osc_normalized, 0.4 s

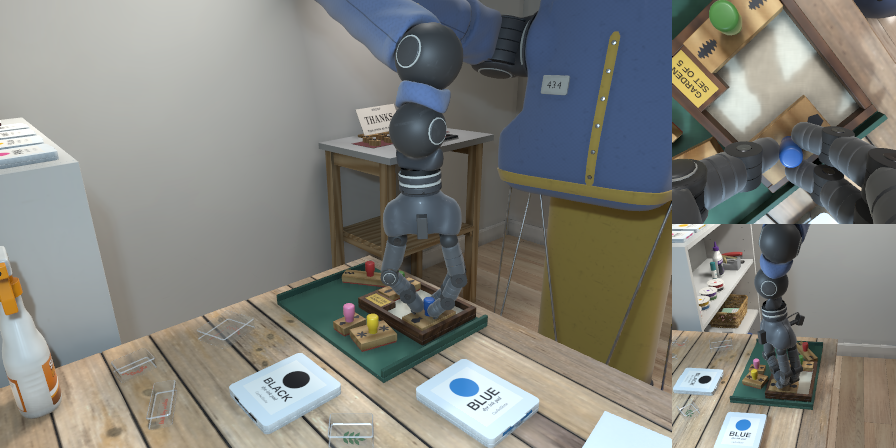R 722 44 58, -3 4 -100, -64 77 5, 5, tips 0 -14 176, 15 15 178, -15 12 178. Camera 1267 474 441, -61 -71 -34, -74 67 -5

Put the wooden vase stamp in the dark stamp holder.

[-0.001, 0.002, -0.005, 0.000, 0.000, 0.000, 0.75, 0.000, -0.045, 0.002, 0.000, 0.048, -0.004, 0.000, 0.056, 0.001]
